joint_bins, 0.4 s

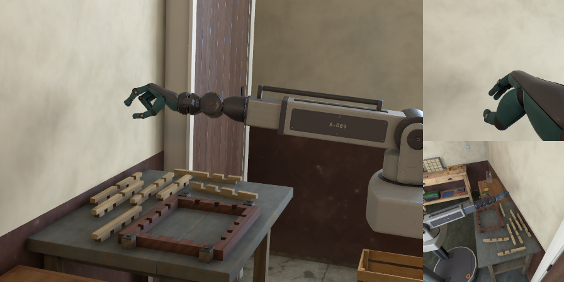R joints -10 94 76 17 -3 8, 814 165 317, 75 40 -53, 64 -22 74, 31, tips 15 25 122, 23 71 123, 6 70 123, -9 31 78, -18 32 70. Torso joints 656. Base. Camera -1 1703 614, 34 -91 -22, -93 -35 3

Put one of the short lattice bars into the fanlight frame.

118 128 121 106 65 107 84 128 128 128 128 128 128 128 128 128 128 128 128 128 128 128 128 128 128 128
